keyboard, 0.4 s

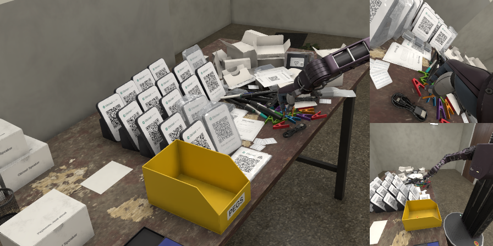R 260 692 1213, -5 100 7, -57 -8 82, 0, tips 13 32 104, 14 44 105, 6 37 56, -8 34 50, -18 34 46. Camera 1521, -5 50 86, 99 10 0

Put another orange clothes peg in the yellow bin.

> a11 r13 s12
